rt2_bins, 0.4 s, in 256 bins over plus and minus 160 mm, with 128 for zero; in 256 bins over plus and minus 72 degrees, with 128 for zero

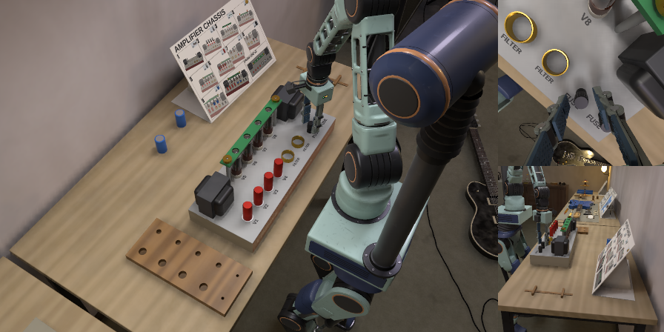R 298 -278 932, 0 0 -100, 88 -48 0, 42. Base. Camera -76 718 2040, 32 -52 -79, -85 -52 0

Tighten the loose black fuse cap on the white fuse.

0 128 128 127 128 128 199 178 128 128 128
